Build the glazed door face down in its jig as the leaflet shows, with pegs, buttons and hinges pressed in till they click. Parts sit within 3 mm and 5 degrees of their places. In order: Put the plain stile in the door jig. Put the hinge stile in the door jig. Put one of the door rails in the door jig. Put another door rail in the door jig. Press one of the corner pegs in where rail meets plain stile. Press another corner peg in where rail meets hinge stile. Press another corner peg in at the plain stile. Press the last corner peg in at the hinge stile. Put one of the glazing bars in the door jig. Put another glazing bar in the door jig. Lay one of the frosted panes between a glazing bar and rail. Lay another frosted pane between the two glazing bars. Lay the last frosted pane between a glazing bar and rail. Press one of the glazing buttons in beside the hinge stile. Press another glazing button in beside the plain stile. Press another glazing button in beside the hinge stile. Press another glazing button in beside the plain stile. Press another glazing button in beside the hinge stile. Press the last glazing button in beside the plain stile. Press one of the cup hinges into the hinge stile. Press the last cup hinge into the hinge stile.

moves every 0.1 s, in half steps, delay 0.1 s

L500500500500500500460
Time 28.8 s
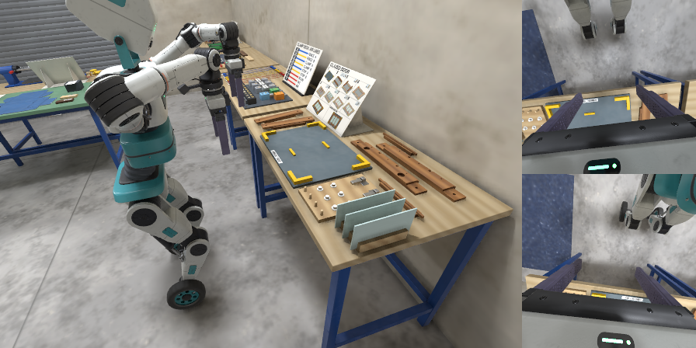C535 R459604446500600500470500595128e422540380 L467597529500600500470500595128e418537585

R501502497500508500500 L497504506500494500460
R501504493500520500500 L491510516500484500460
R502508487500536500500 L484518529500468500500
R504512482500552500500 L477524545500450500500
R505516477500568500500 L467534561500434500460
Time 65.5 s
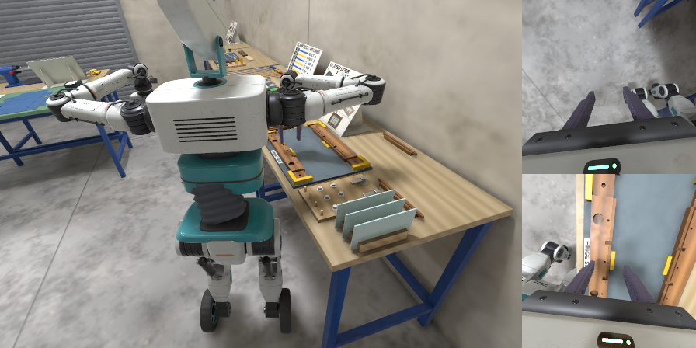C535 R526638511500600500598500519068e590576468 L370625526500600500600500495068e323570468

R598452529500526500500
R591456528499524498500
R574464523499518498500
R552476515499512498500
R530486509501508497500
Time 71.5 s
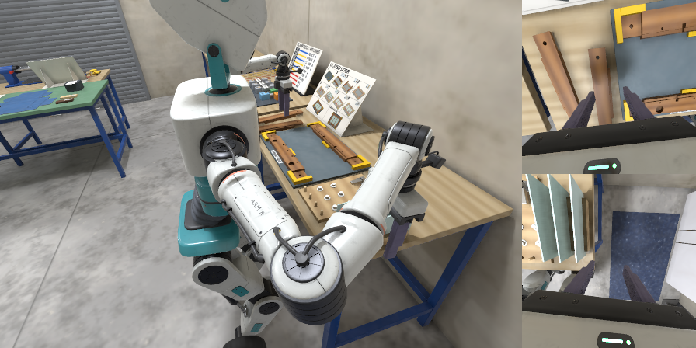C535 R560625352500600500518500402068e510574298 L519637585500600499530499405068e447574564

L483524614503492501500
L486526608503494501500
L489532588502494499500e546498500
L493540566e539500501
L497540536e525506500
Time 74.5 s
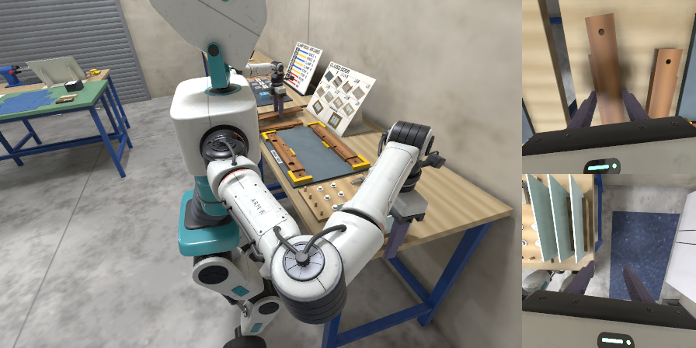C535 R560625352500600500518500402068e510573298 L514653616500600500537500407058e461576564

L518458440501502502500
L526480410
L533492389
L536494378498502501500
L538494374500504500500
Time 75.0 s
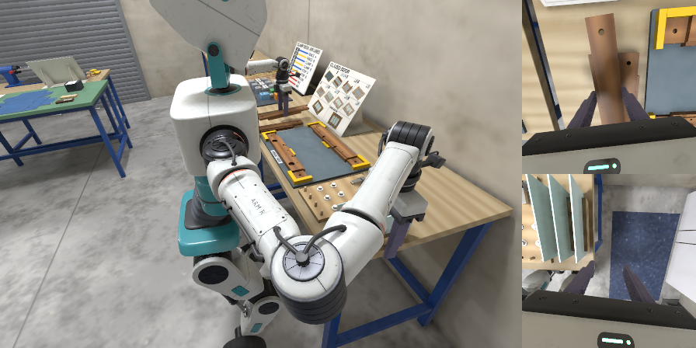C535 R560625352500600500518500402068e510573298 L521645595500600502536502407058e452574564

L538496374
L537496372498502501500
L537496372499502503500
L540496373
L540494373500502500500
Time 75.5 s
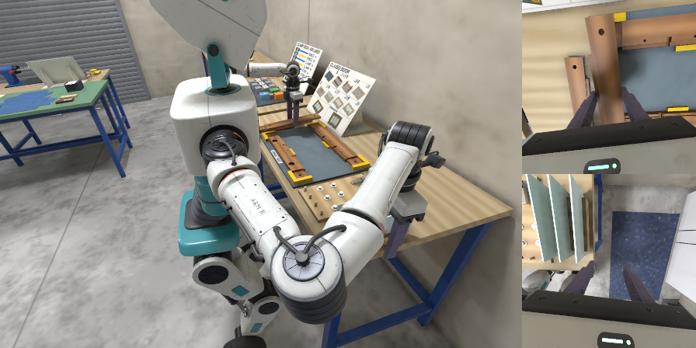C535 R560625352500600500518500402068e510573298 L531644560499600504534504406058e455575564

L538494374500504500500
L538496374
L538496374498504501500
Re500502500 L537494375501504502500e592468473
L537494375e600460462
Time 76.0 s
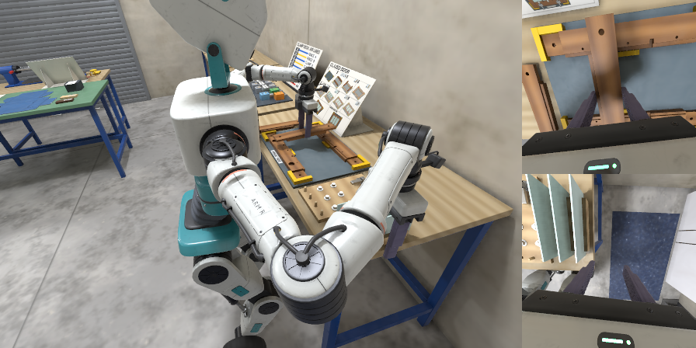C535 R560625352500600500518500402068e510573298 L541643526498600504531505405058e475576561

Re501504502 L539492376500502500500
L537494375500502500500
L538492377500502500500
L536496378500502500500
L535498385500504500500
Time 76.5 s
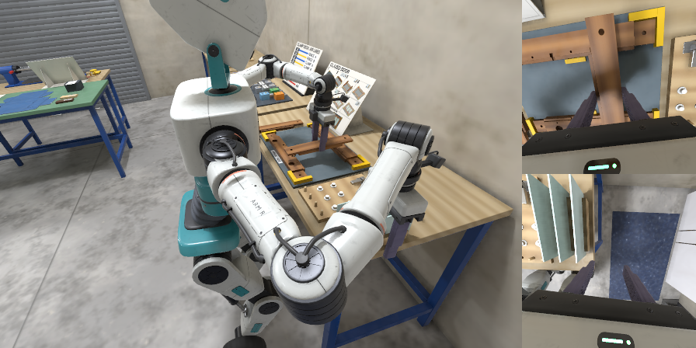C535 R560625352500600500518500402068e510574298 L553641488497600507530507405058e507569543

L528510409
L520524437
L511534466
L503536489
L501522497
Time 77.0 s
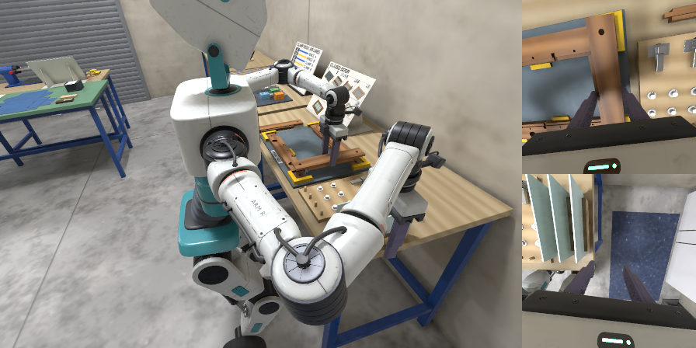C535 R560625352500600500518500402068e510574298 L557648473497600507528507404058e518572531

hold
L500500500
hold
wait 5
L500504500
L500512500
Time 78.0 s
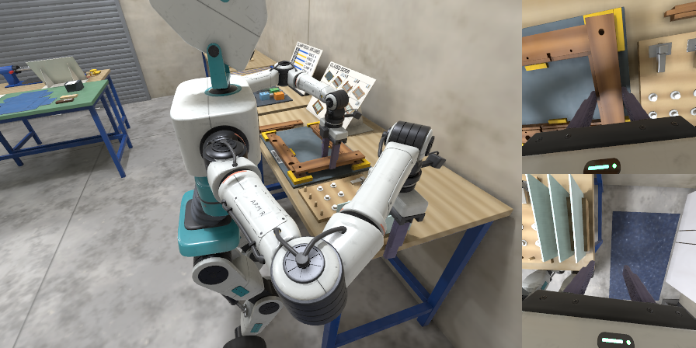C535 R560625352500600500518500402068e510574298 L557649473498600506528507404058e518573531

L500514500
L502510499
L503504496
L502502495
L501504497496498497500
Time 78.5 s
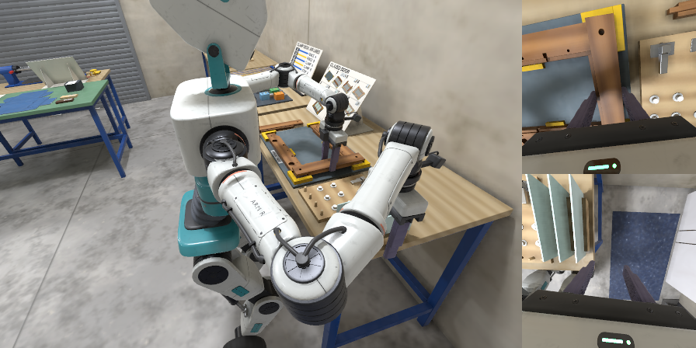C535 R560625352500600500518500402068e510574298 L557652473498600506528507404058e518574530

L500506500491500496500
L500508500489500497500
L498512501493500499500
L500514500497500499500
L500512500
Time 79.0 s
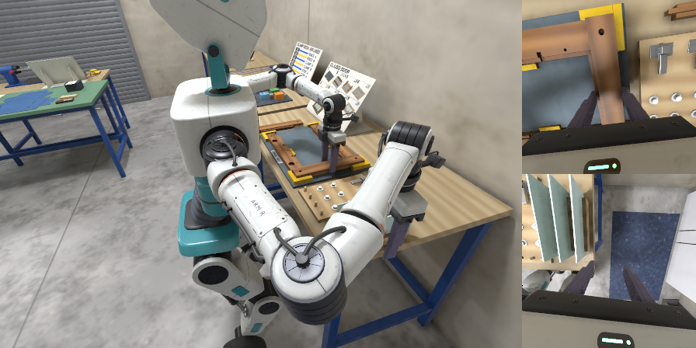C535 R560625352500600500518500402068e510574298 L557654473500600500529500404058e516576534

L500508500
hold
L498500501
hold
L500500500500500500514
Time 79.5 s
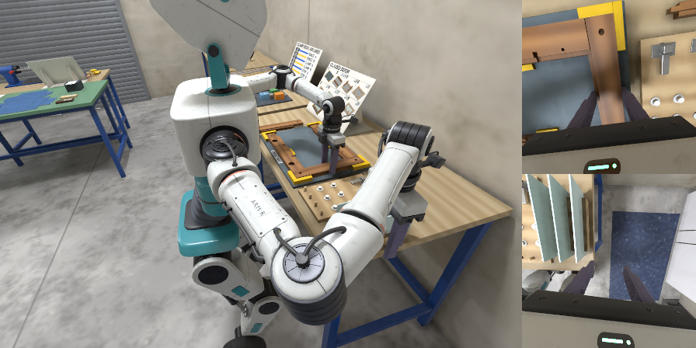C535 R560625352500600500518500402068e510574298 L557655473500600500529500404058e515577534

L500500500500500500510
hold
hold
L500498500
L500482500
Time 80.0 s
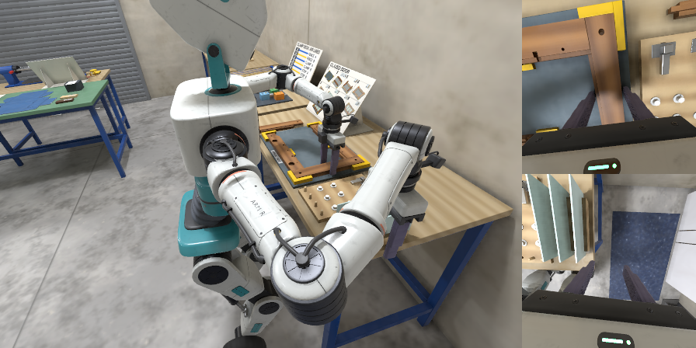C535 R560625352500600500518500402068e510574298 L557655473500600500529500404068e515577534

L499462503
L496450514
L493446529
L484464559500502500500
L475486589
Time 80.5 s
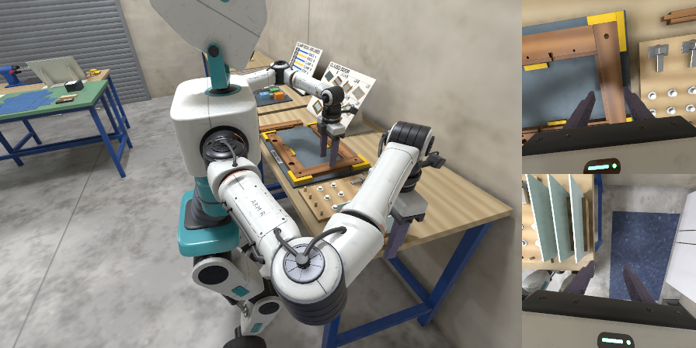C535 R560625352500600500518500402068e510574298 L556644477501600500529500404068e510572540

L472496611501502502500
L468498620501502502500
L467500623501504502500
L466502626
L466502626500502500500e408500541
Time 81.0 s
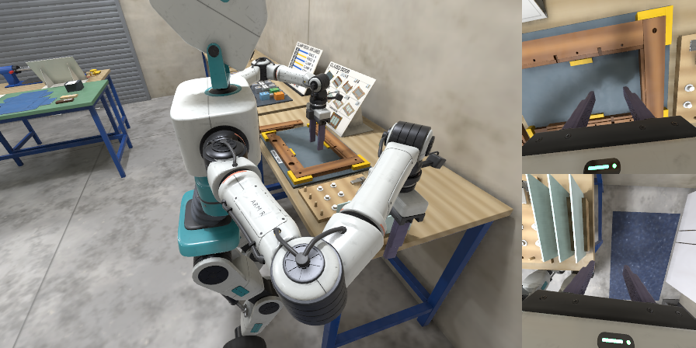C535 R560625352500600500518500402068e510574298 L549643505500600500526500404068e492573554

L465500624500502500500e408496532
L465500624
L468500625503504501500
L468500625
L466500626
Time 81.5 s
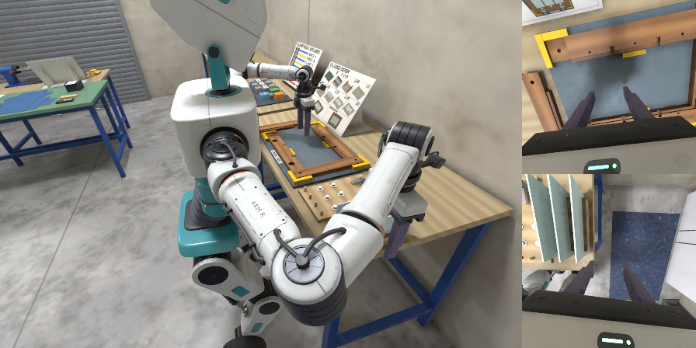C535 R560625352500600500518500402068e510574298 L540644540500600499524499403068e468573563

L466500626501502502500
L467500623501504502500
L469500622
L468502617502502499500
L473512597502502499500
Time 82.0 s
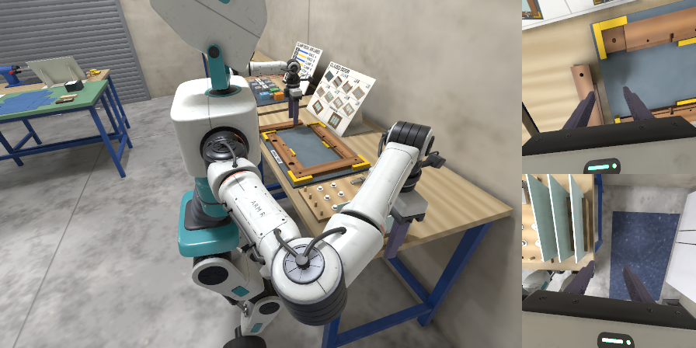C535 R560625352500600500518500402068e510574298 L530644574500600499522499402068e456575564

L482522571
L493532541503502501500e503498501
L497534515e503498501
L499522503e500500500
hold
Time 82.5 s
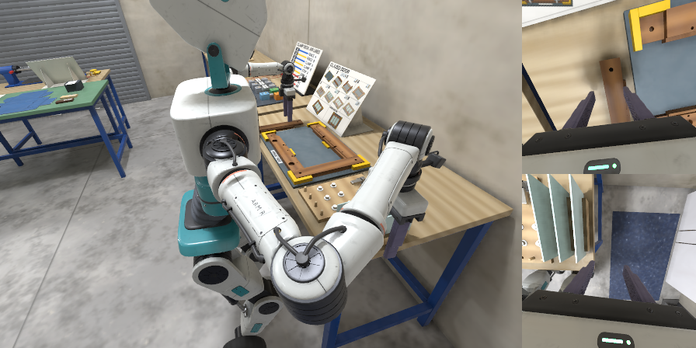C535 R560625352500600500518500402068e510574298 L526650590500600500520500402068e456575564

L503500501
hold
L502500499
hold
hold
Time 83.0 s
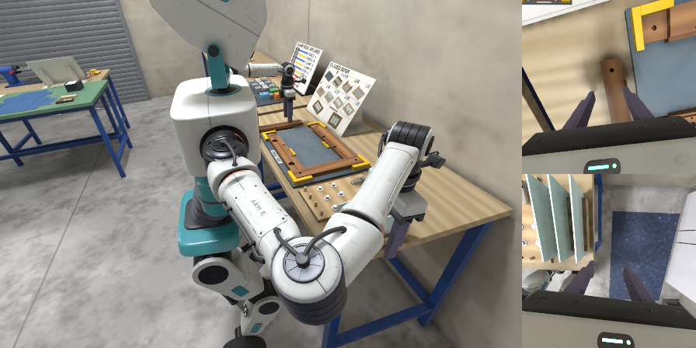C535 R560625352500600500518500402068e510574298 L526651591500600500520500402068e456575564

hold
L486494492
L469488485
L449478473500498500500
L435474465500496500500
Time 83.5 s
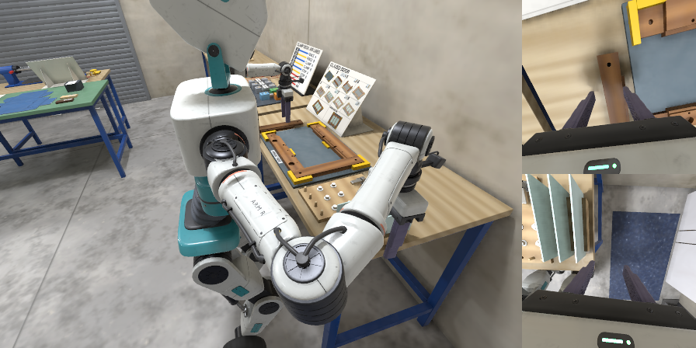C535 R560625352500600500518500402068e510574298 L520648587500600500521500402068e448575564

L439486467
L453506476
L474524487498498501500
L490530494
L496518497
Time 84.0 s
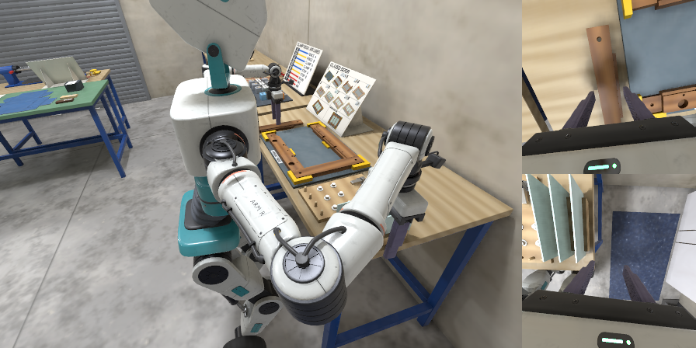C535 R560625352500600500518500402068e510574298 L509650582500600501523500403068e437575562

hold
L500500500
hold
hold
L500516500
L498530501
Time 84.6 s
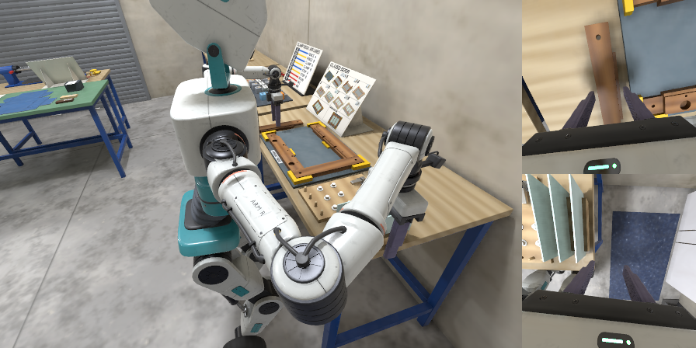C535 R560625352500600500518500402068e510574298 L509652582500600500523500403068e437575562

L498534501
L501530502
L500518500
L500506500
hold
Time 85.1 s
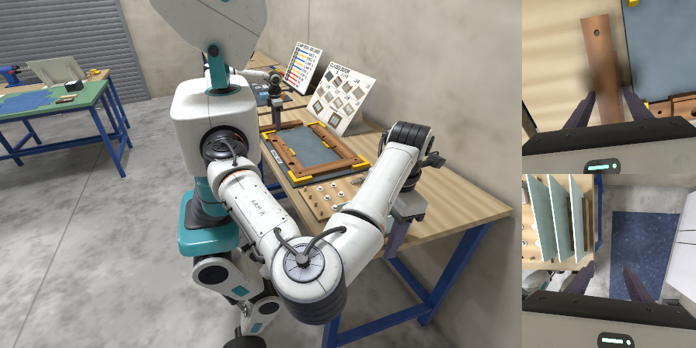C535 R560625352500600500518500402068e510574298 L509658582500600500523500403068e438575562

L500500500
L500500500500500500460
L500500500500500500460
L500500500500500500460
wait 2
L500500500500500500490
L500496500500500500490
L500482500500500500490
